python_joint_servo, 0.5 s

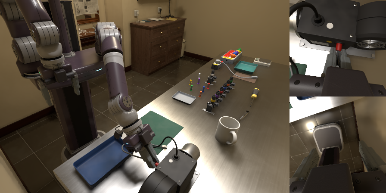R joints -1 -8 28 119 0 41 1, 329 -184 216, 0 0 -100, 0 -100 0, 94. L joints -29 74 2 53 126 -28 -101, 682 -62 65, 64 7 -77, 11 -99 0, 11. Torso joints 705. Camera 919 -343 568, -60 59 -55, 69 72 2
right.servo_j([-0.022, -0.133, 0.487, 2.080, -0.001, 0.708, 0.021])
right.gripper.move(0.094)
left.servo_j([-0.508, 1.286, 0.040, 0.917, 2.203, -0.482, -1.765])
left.gripper.move(0.011)
torso.move(0.705)

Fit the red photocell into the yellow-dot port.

right.servo_j([-0.022, -0.129, 0.487, 2.077, -0.001, 0.709, 0.022])
left.servo_j([-0.496, 1.351, -0.007, 0.850, 2.270, -0.502, -1.850])
left.gripper.move(0.000)
